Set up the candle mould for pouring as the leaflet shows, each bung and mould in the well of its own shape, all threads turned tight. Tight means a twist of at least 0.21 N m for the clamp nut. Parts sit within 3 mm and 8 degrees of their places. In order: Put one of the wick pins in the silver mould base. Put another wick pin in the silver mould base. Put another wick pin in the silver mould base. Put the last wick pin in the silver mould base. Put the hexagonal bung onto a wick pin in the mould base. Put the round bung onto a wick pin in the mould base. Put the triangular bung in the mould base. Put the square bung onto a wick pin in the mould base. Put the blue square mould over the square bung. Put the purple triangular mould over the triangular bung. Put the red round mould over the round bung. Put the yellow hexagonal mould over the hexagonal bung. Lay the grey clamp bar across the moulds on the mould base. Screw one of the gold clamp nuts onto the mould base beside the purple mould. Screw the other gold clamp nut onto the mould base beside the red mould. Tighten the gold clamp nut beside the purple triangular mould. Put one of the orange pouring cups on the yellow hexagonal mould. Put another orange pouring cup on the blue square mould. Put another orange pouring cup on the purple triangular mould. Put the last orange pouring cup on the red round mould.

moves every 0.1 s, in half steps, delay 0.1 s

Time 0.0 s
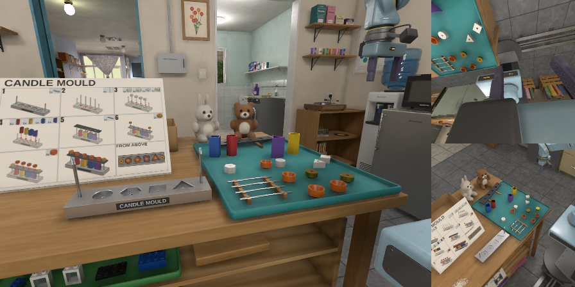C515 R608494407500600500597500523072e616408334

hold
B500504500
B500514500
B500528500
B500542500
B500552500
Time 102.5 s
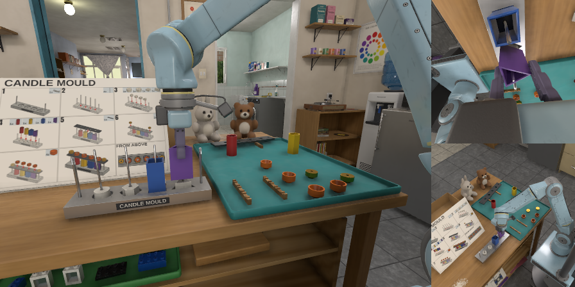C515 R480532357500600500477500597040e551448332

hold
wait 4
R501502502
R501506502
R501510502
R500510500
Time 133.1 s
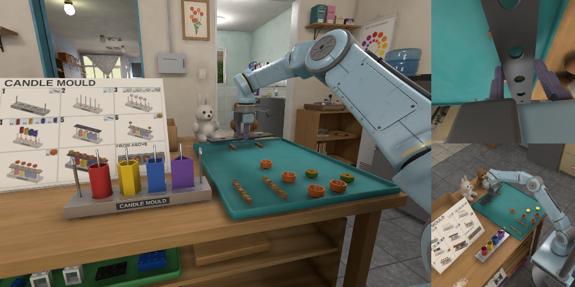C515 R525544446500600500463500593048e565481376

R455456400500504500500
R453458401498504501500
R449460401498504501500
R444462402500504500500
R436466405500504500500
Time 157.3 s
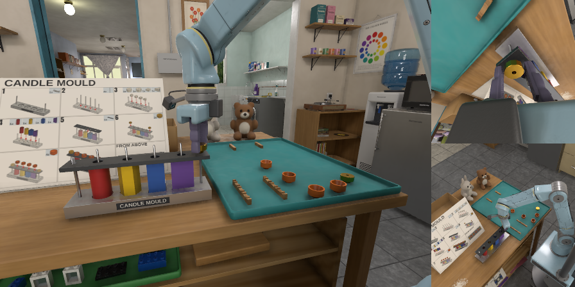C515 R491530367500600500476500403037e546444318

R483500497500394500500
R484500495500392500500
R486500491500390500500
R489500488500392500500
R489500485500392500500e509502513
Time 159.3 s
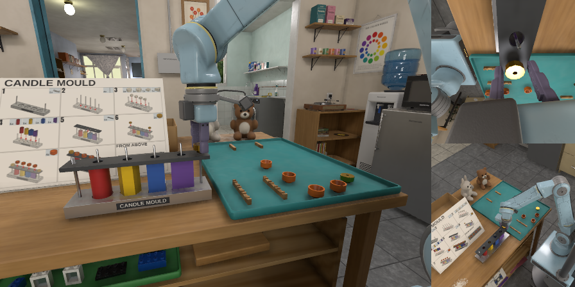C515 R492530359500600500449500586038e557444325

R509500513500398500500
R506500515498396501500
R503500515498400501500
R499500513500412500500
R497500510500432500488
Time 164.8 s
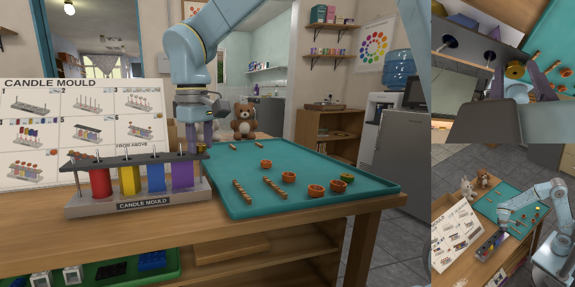C515 R487530359500600500556500583038e552445323

R515500497500400500500
R514500499498402501500
R515500504498400501500
R515500507500402500500
R513500508500402500500
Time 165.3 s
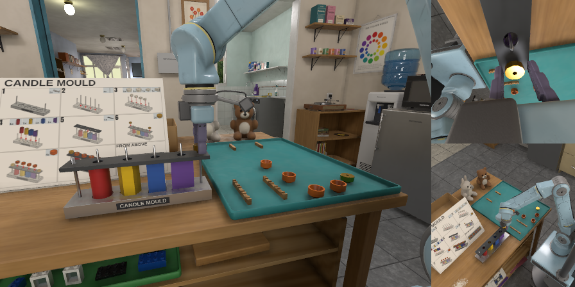C515 R491530359500600500465500594038e556444324

R513500511500398500500e520504520
R509500513500398500500
R506500515498400501500
R503500515498400501500
R501500514500410500500
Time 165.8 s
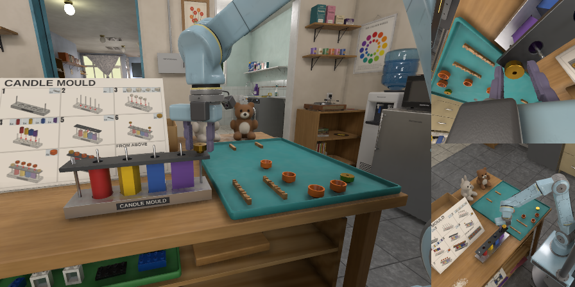C515 R494530362500600500404500527038e561446330

R497500510500430500488
R496500501500488500500
R495500494500546500500
R497500490500584500500
R498500487500600500500
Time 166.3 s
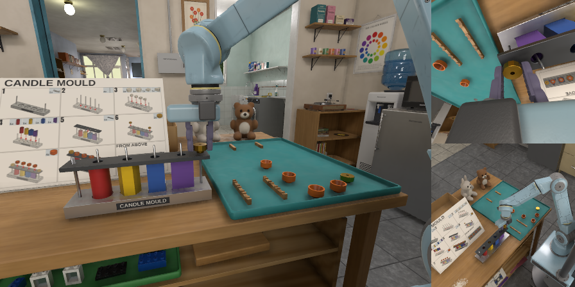C515 R493530363500600500400500496029e561447333

R495500489500604500495
R492500489500606500500
R490500490502604499500
R490500493502602499500
R488500494500602500500
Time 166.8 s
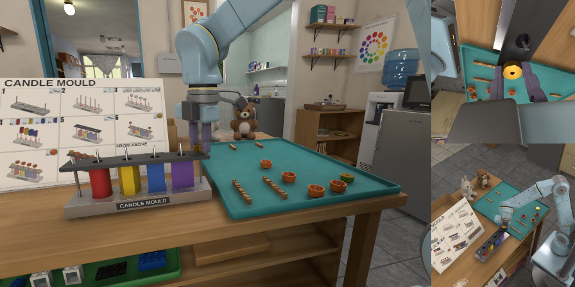C515 R492530360500600500440500580028e557445326

R486500498500604500500
R486500501500604500500
R487500502500602500500
R486500505500600500500
R489500508500600500500
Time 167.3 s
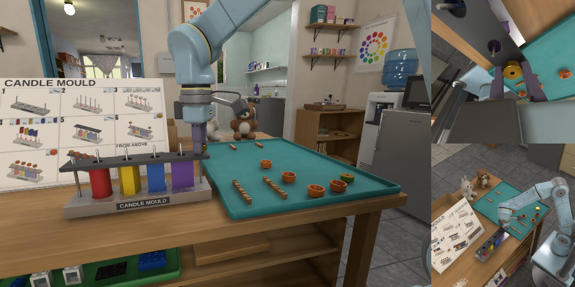C515 R488530360500600500532500595028e553444323

R490500510500602500500
R491500511500604500500
R494500512500606500500
R496500515500608500500
R501500514500606500500
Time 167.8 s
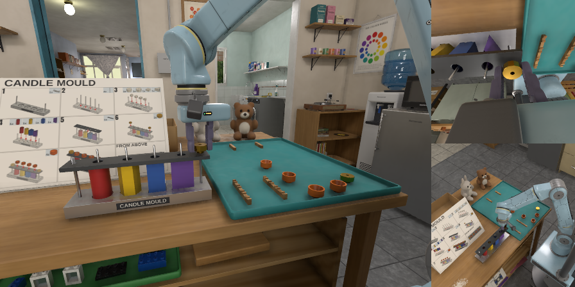C515 R486530362500600500596500527028e549445322

R502500513500608500500
R505500514499608498500
R507500513499606498500
R510500510500608500500
R510500507502608499500
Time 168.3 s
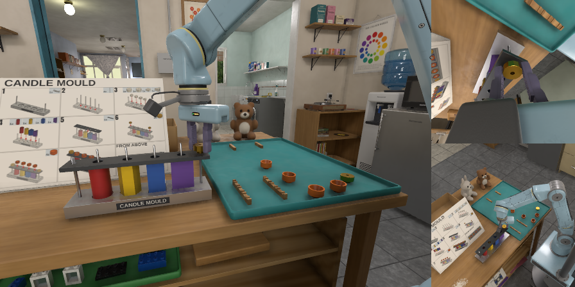C515 R487530365500600500574500433029e546445321

R512500506500608500500
R512500503500606500500e504498495
R513500501500602500500
R512500499500586500500
R508500497500564500500
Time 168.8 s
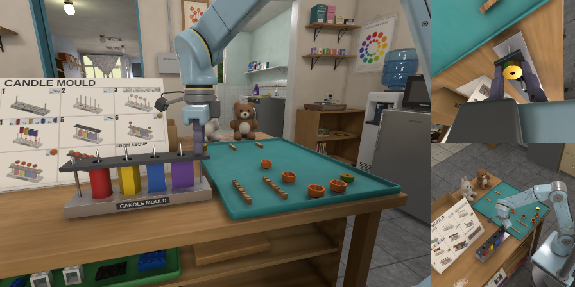C515 R490530367500600500483500401029e546445318

R504500499500532500500
hold
hold
R500500500500500500510
R500500500500500500508
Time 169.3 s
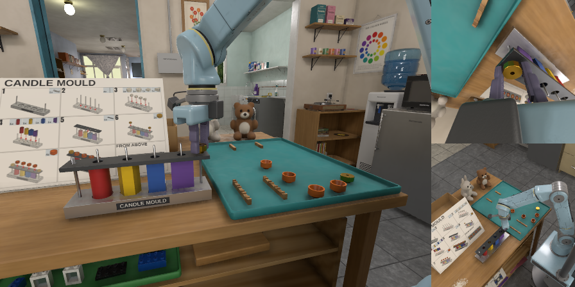C515 R491530366499600500456500410028e547444317

hold
hold
hold
hold
R502484503
R506470505500498500500
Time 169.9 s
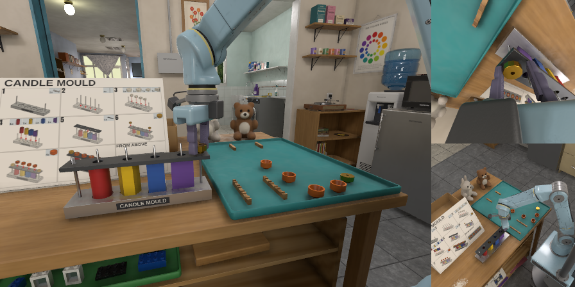C515 R491530366500600500456500410037e547444317

R526466506500482500500
R551476505500464500500
R580498504500446500500
R597520504500432500500
R605530505500428500500
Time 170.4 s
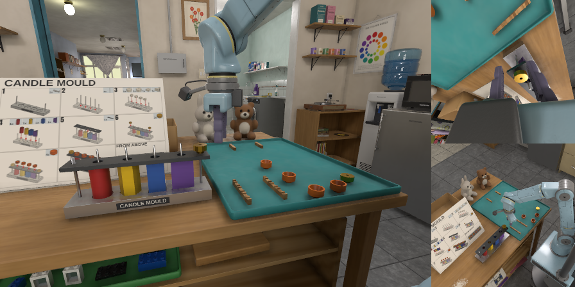C515 R504525368499600500486500401037e554442313

R603530507500428500500
R598528506500428500500
R601528506502428499500
R600528505502430499500
R601530506499430498500
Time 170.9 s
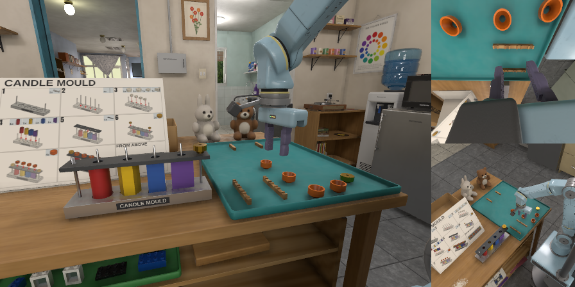C515 R532533370499600501551501414037e563440308

R596528507499432498500
R594526506500434500500
R594526504500434500500
R591526506502434499500
R591526506502434499500
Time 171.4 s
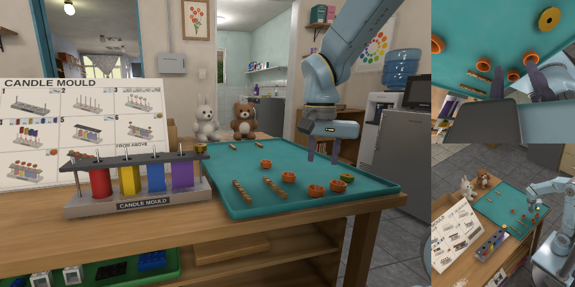C515 R559541372499600500592501461037e568439308

R577522504500446500500
R554516503500462500500
R530508503500478497500
hold
R501500502
